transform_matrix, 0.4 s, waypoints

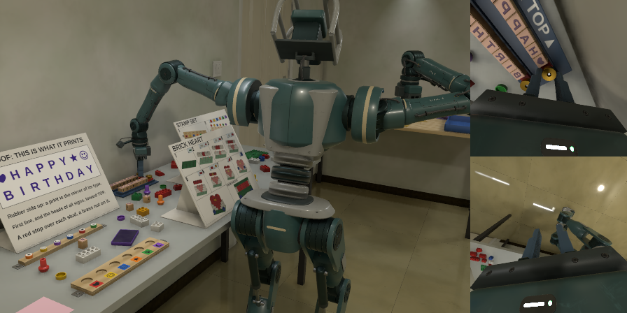R 339 -300 345, 1 1 -100, -88 -48 -1, 31. L 94 719 41, 0 1 -100, 73 68 1, 27. Base. Camera -1398 -423 633, 87 41 -27, 43 -90 2
right matrix: 0.481 -0.877 0.009 0.339 -0.877 -0.481 0.008 -0.300 -0.003 -0.012 -1.000 0.345; gripper: 0.031
left matrix: -0.684 0.729 -0.005 0.094 0.729 0.684 0.014 0.719 0.014 0.006 -1.000 0.041; gripper: 0.027
base: 0.000 0.000 0.000

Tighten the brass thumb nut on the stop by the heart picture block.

right matrix: 0.481 -0.877 0.009 0.339 -0.877 -0.481 0.009 -0.301 -0.003 -0.012 -1.000 0.345
left matrix: -0.967 0.253 -0.008 0.092 0.253 0.967 0.005 0.720 0.009 0.002 -1.000 0.040; gripper: 0.042
